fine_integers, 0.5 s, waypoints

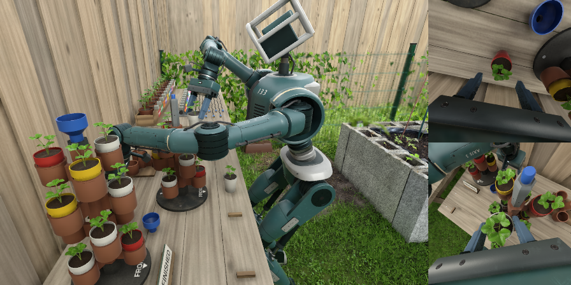R 372 119 346, 36 35 -87, 70 -71 0, 55. L 649 244 129, 26 -1 -97, 1 100 0, 72. Base. Camera 341 955 611, -4 -91 -41, -100 5 -2
37178,11877,34614,-26452,-10859,-7075,5534,64868,24432,12936,103,28796,-69,7233,0,0,0

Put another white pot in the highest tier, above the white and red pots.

37373,11871,29687,-26380,-10910,-7031,5273,64834,24465,12951,101,28796,-73,7233,4,-14,-2
